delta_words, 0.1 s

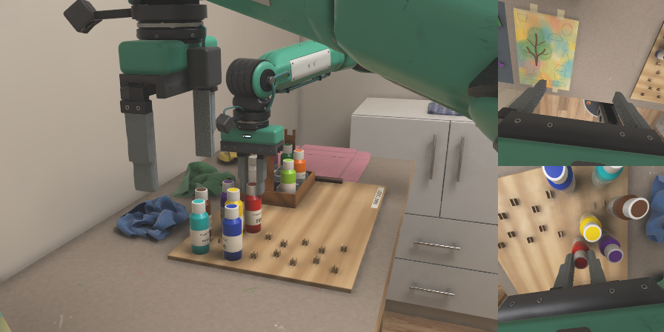R 3 321 891, 0 100 0, -93 0 37, 22. L -74 143 480, 0 100 0, 37 0 93, 110. Base. Camera 1242, 0 30 95, 100 1 0

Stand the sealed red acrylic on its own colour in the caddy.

R left 1 up 5 tipaway 0 close 8 L right 0 tipaway 0 B500500500
